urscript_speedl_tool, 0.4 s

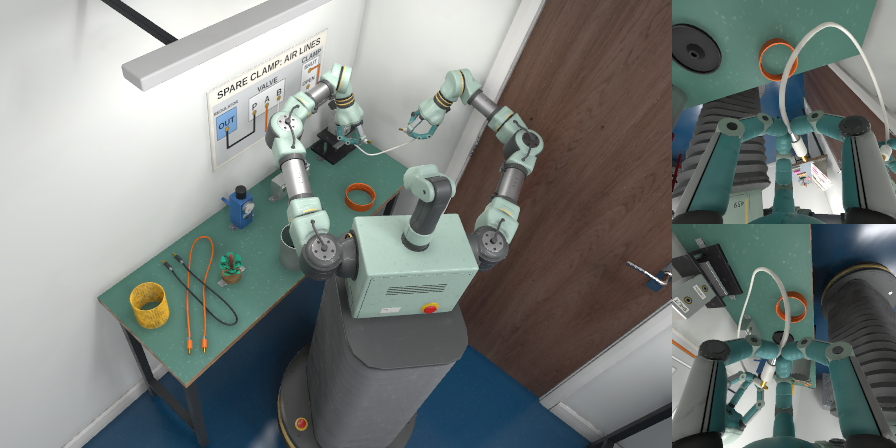R 407 1096 1279, -40 91 -5, 17 3 -98, 2, tips 0 -15 133, 7 2 135, -4 2 134. L 223 1116 1235, 38 91 -15, 40 -1 92, 2, tips 0 16 133, 6 -1 135, -5 -3 134. Base. Camera 2188, 11 78 62, 99 -14 0

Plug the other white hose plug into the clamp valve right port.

speedl(in_tool([0.011, 0.007, -0.058, 0.19, -0.07, 0.42]), a=5) # right
rq_move(255) # right
set_thumb([0.000, 0.000, 0.000]) # right
set_index([0.000, 0.000, 0.000]) # right
set_middle([0.000, 0.000, 0.000]) # right
speedl(in_tool([-0.065, -0.005, -0.039, -0.47, -0.06, -0.99]), a=5) # left
rq_move(255) # left
set_thumb([0.000, 0.000, 0.000]) # left
set_index([0.000, 0.000, 0.000]) # left
set_middle([0.000, 0.000, 0.000]) # left
set_base([0.000, 0.000, 0.000])
